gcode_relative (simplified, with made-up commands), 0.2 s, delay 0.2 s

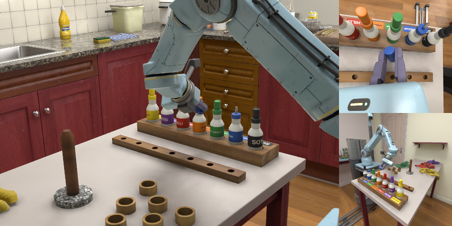R 587 -185 147, -4 -79 -62, -94 -19 30, 16. Camera -103 737 506, 63 -71 -31, -76 -65 -3

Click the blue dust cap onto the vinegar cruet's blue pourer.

G91 G1 X-16.6 Y-14.5 Z10.0 A-6.4 B-4.2 C-1.4 S0.0
